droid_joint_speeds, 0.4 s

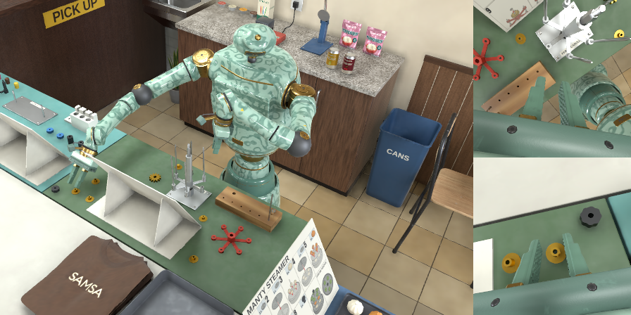R joints 75 35 -66 45 72 -44 23, 760 -393 49, 69 -1 -72, 0 -100 1, 30. L joints 99 29 -67 109 138 -129 76, 462 85 269, 11 -13 -99, -76 -65 0, 20. Torso joints 279. Base. Camera 1607 845 1356, -67 -39 -63, -54 84 6

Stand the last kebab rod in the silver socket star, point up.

[0.00, -0.01, 0.00, -0.02, 0.00, 0.01, -0.02, 0.73, -0.32, 0.56, 0.27, 0.10, -0.01, -0.12, -0.45, 0.82, 0.003, 0.000, 0.000, 0.000]
